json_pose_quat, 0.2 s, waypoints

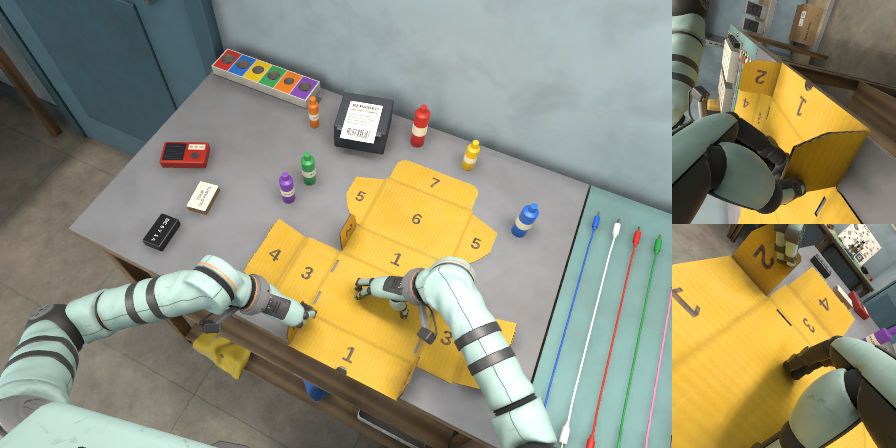R 516 -12 14, 1 2 -100, 1 100 2, 81, tips 13 -7 103, 18 88 105, 4 88 105. L 422 113 61, 47 0 -88, 0 100 0, 0, tips 13 -33 104, 17 -44 105, 4 -44 105. Base. Camera 167 -96 903, 46 24 -86, 44 -90 -1
{"right": {"position": [0.516, -0.012, 0.014], "rotation": [0.004, 0.004, 1.000, 0.011], "gripper": 0.081, "thumb": [0.013, -0.007, 0.103], "index": [0.018, 0.088, 0.105], "middle": [0.004, 0.088, 0.105]}, "left": {"position": [0.422, 0.113, 0.061], "rotation": [0.242, 0.002, 0.970, -0.001], "gripper": 0.000, "thumb": [0.013, -0.033, 0.104], "index": [0.017, -0.044, 0.105], "middle": [0.004, -0.044, 0.105]}, "base": [0.000, 0.000, 0.000]}

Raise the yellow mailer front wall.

{"right": {"position": [0.516, -0.012, 0.007], "rotation": [0.001, 0.004, 1.000, 0.002], "gripper": 0.079, "thumb": [0.014, -0.003, 0.104], "middle": [0.003, 0.088, 0.106]}, "left": {"position": [0.425, 0.113, 0.062], "rotation": [0.237, 0.002, 0.971, -0.002], "thumb": [0.015, -0.048, 0.097], "index": [0.017, -0.035, 0.101], "middle": [0.004, -0.038, 0.102]}}
